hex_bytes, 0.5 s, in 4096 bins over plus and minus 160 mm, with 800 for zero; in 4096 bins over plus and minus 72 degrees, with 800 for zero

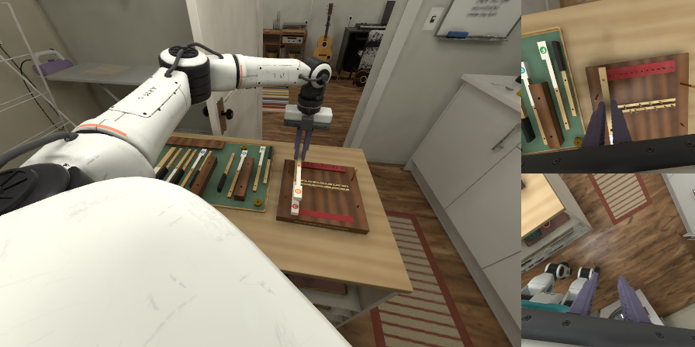R 372 274 -138, 0 100 0, 66 0 -75, 40. L 132 410 509, -1 100 -1, 98 1 -17, 11. Base. Head 48 44. Camera 1349, 0 70 72, 100 0 0

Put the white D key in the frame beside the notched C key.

800800800800800800B067E39129F57FB80A80DFEF800800800800800
